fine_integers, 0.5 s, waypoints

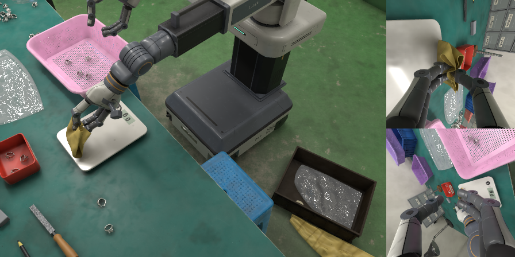R 639 75 1023, 71 -14 -69, -61 37 -70, 25, tips 0 -21 145, 12 20 146, -12 20 146. L 811 195 851, 76 -13 -64, 63 -11 77, 0, tips 0 6 146, 12 -5 148, -12 -4 146. Camera 906 789 1561, -37 -45 -81, -78 63 1
63943,7515,102315,-13186,20801,-7211,2451,0,-2147,14537,1151,2028,14648,-1152,1999,14637,81136,19484,85130,18154,15255,7195,0,0,600,14639,1152,-457,14767,-1152,-444,14624

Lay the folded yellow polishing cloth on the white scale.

63941,7523,102317,-13188,20796,-7221,2456,0,-2187,14540,1151,2079,14690,-1151,1989,14642,77656,19608,81566,18389,15457,6971,0,0,-2551,12603,1151,2197,13300,-1152,1699,13408
